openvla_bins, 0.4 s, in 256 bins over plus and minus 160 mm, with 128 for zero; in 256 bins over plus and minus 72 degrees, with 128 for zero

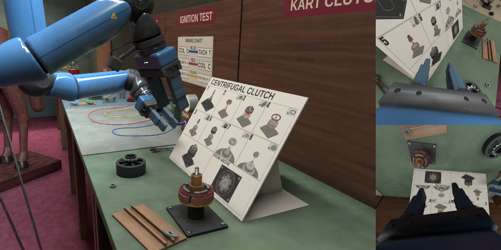R -36 -50 731, 31 86 40, -63 -13 76, 62. L -62 -1 1034, 61 69 -38, -66 18 -73, 39. Base. Camera 1234, 2 -97 -25

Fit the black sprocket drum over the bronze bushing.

104 138 170 151 154 155 168 128 128 130 128 127 128 107 128 128 128
